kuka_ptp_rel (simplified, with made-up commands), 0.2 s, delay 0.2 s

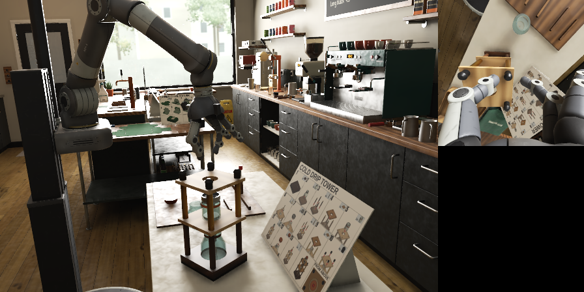R joints 56 29 8 95 -18 64 -91, 444 -428 1126, 5 2 -100, 90 44 6, 43, tips 0 -37 176, 30 124 158, 0 30 178, -30 122 159. Torso joints 886. Base. Camera 119 -1527 1427, 30 92 -25, 95 -32 -4

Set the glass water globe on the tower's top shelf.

PTP_REL {A1 -2.14, A2 -0.63, A3 0.21, A4 6.20, A5 1.48, A6 -6.55, A7 4.79}
GRIP(49.6)
SET_thumb({thumb_x 0.0, thumb_y -6.7, thumb_z 0.0})
SET_middle({middle_x 0.0, middle_y 7.6, middle_z -0.1})
